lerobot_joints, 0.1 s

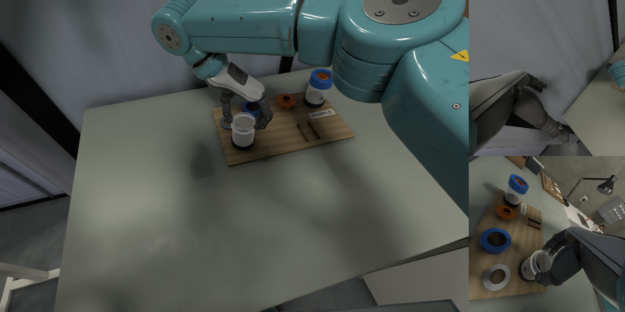R joints 108 -8 -107 56 99 -116 169, 518 -51 926, 0 -1 -100, -32 -95 1, 47, tips 9 15 124, 23 76 125, 3 78 124. L joints 139 44 -82 85 90 -99 42, 526 251 1263, 0 0 -100, -100 0 0, 96, tips 15 12 123, 21 -106 124, 4 -106 125. Torso joints 238. Camera 169 -5 1281, 57 -4 -82, -7 -100 0
{"right_j1.pos": 108.1, "right_j2.pos": -7.7, "right_j3.pos": -107.2, "right_j4.pos": 56.2, "right_j5.pos": 99.2, "right_j6.pos": -116.1, "right_j7.pos": 168.7, "right_grip.pos": 49, "right_thumb_x.pos": 9.5, "right_thumb_y.pos": 15.3, "right_thumb_z.pos": 123.9, "right_index_x.pos": 23.1, "right_index_y.pos": 76.3, "right_index_z.pos": 125.1, "right_middle_x.pos": 3.3, "right_middle_y.pos": 78.2, "right_middle_z.pos": 124.4, "left_j1.pos": 139.4, "left_j2.pos": 43.6, "left_j3.pos": -81.7, "left_j4.pos": 85.3, "left_j5.pos": 90.4, "left_j6.pos": -99.4, "left_j7.pos": 41.8, "left_grip.pos": 100, "left_thumb_x.pos": 15.2, "left_thumb_y.pos": 12.0, "left_thumb_z.pos": 123.1, "left_index_x.pos": 21.2, "left_index_y.pos": -105.7, "left_index_z.pos": 124.2, "left_middle_x.pos": 4.1, "left_middle_y.pos": -106.2, "left_middle_z.pos": 125.3, "t1.pos": 237.7}

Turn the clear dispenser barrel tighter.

{"right_j1.pos": 108.3, "right_j2.pos": -6.6, "right_j3.pos": -106.7, "right_j4.pos": 57.9, "right_j5.pos": 99.7, "right_j6.pos": -115.8, "right_j7.pos": 170.1, "right_grip.pos": 49, "right_thumb_x.pos": 8.4, "right_thumb_y.pos": 14.7, "right_thumb_z.pos": 123.9, "right_index_x.pos": 23.1, "right_index_y.pos": 77.2, "right_index_z.pos": 125.1, "right_middle_x.pos": 3.3, "right_middle_y.pos": 79.7, "right_middle_z.pos": 124.4, "left_j1.pos": 139.4, "left_j2.pos": 43.6, "left_j3.pos": -81.7, "left_j4.pos": 85.3, "left_j5.pos": 90.4, "left_j6.pos": -99.5, "left_j7.pos": 41.8, "left_grip.pos": 100, "left_thumb_x.pos": 15.2, "left_thumb_y.pos": 12.0, "left_thumb_z.pos": 123.1, "left_index_x.pos": 21.2, "left_index_y.pos": -105.7, "left_index_z.pos": 124.2, "left_middle_x.pos": 4.1, "left_middle_y.pos": -106.2, "left_middle_z.pos": 125.3, "t1.pos": 237.6}
